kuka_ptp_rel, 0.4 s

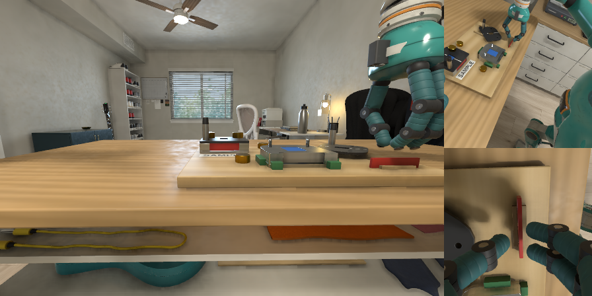R joints 114 70 -64 109 -78 99 53, 481 -183 61, -6 -1 -100, -97 -22 6, 15, tips 0 -16 146, 12 15 146, -12 15 147. L joints 33 82 67 120 -38 90 -79, 299 268 323, 29 -84 -46, -86 -44 27, 126, tips 0 75 145, 12 -74 147, -12 -74 147. Torso joints 330. Base. Camera 180 18 89, 97 19 -17, 19 -98 0

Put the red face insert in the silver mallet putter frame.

R: PTP_REL {A1 -0.25, A2 -0.75, A3 -0.49, A4 -1.87, A5 1.21, A6 0.75, A7 -0.27}
R: GRIP(15.3)
L: PTP_REL {A1 -0.01, A2 0.01, A3 -0.05, A4 -0.02, A5 -0.02, A6 -0.02, A7 -0.04}
